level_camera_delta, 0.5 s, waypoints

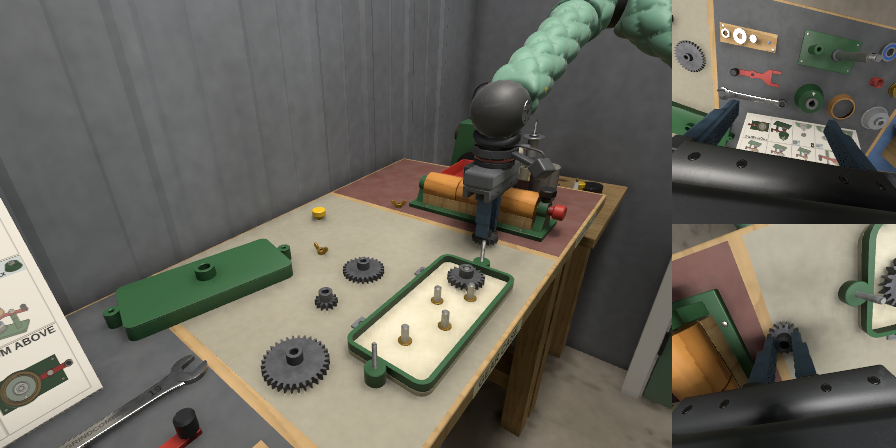R 249 334 612, 0 100 0, -71 0 -70, 20. L -271 91 142, 0 100 0, -71 0 -70, 110. Camera 366, -3 45 89, 100 7 0

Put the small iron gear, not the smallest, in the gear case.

R475444458500500500480 L500500500500500500500
